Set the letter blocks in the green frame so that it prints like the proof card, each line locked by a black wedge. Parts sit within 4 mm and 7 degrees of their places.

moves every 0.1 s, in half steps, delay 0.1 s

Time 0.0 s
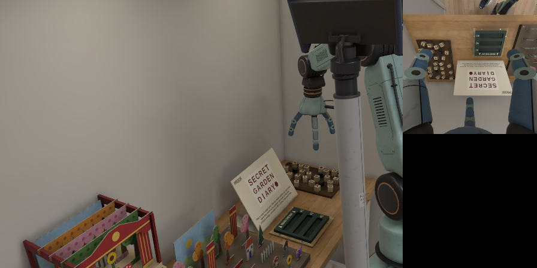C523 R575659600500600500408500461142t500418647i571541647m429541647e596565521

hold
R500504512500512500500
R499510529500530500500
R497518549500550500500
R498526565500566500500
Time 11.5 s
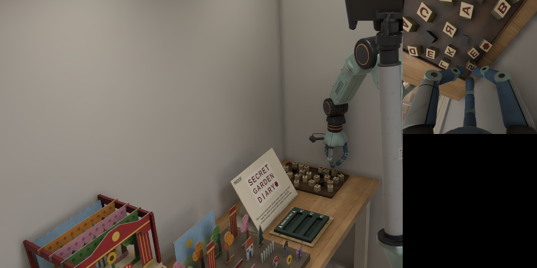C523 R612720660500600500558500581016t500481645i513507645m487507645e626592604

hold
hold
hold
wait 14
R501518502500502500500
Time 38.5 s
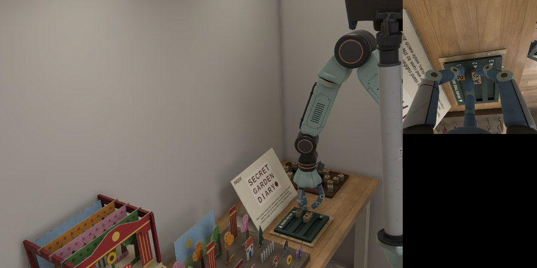C523 R569721596501600501516501401024t500479647i517511646m483510646e602580576

R533490611500562500500m499501501
R530492613501564502500
R526492615501566502500
R523494617502568499500
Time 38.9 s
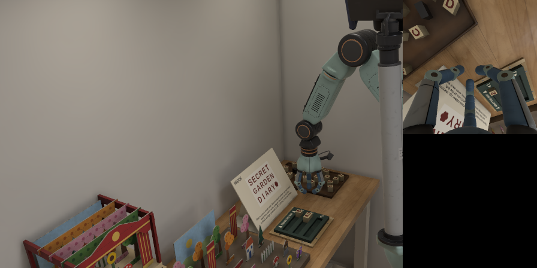C523 R576719621500600500468500405026t500479647i518511646m482510647e608583586

R519494618502570499500
R513496616500570500500
R509498617500572500500
R504500617502574499500
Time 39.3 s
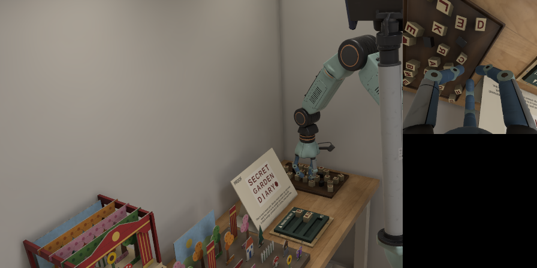C523 R580718646500600500424500435026t500479647i518511646m482510647e610591597

R500500618503574501500
R495502618501576502500
R490504617500578500500
R484506607502572499500
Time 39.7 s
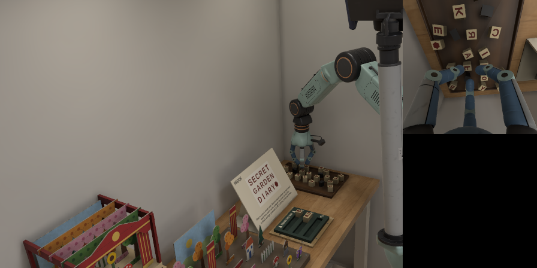C523 R579719672500600499401500486026t500479647i518511646m482510647e610606609

R482506593503564501500
R485504568503548501500
R490502544501532502500
R493500523501516502500
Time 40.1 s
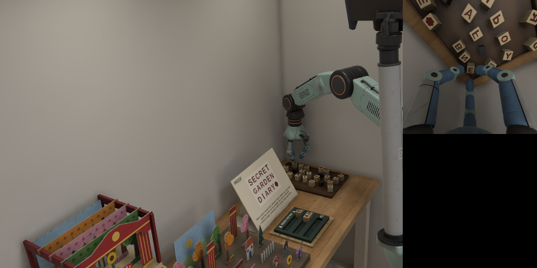C523 R576720687500600499403501524026t500479647i518511646m482510647e609621616

R496500509
hold
hold
hold
hold
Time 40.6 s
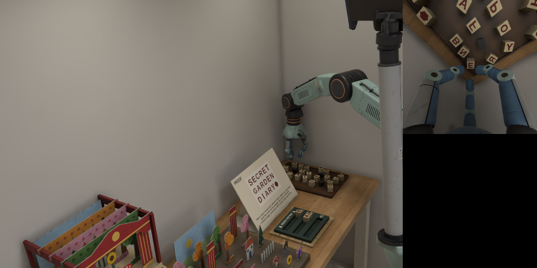C523 R576720688500600500403500526026t500479647i518511646m482510647e609622616

hold
R499516498
R496530498500502500500
R496536498
R500532500
